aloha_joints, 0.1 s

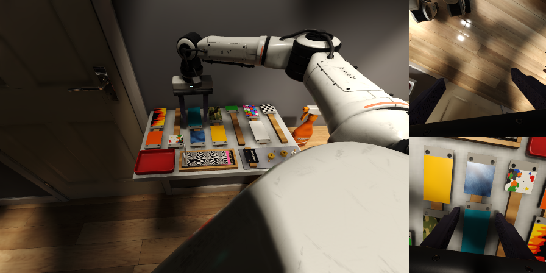R joints 93 50 -96 79 -87 87 -115, 535 -345 52, 0 0 -100, 60 80 0, 68. L joints 136 50 -112 104 121 -97 51, 405 245 254, 0 0 -100, 0 100 0, 128. Torso joints 361. Base. Head -40 46. Camera 131 -52 462, 53 -45 -72, -65 -76 0
[2.370, 0.864, -1.951, 1.819, 2.113, -1.697, 0.891, 1.00, 1.632, 0.880, -1.684, 1.374, -1.521, 1.519, -2.012, 0.53, 0.361, 0.000, 0.000, 0.000, -0.706, 0.801]

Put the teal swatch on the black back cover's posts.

[2.370, 0.864, -1.951, 1.818, 2.113, -1.697, 0.891, 1.00, 1.624, 0.881, -1.685, 1.377, -1.526, 1.509, -2.013, 0.53, 0.361, 0.000, 0.000, 0.000, -0.705, 0.801]
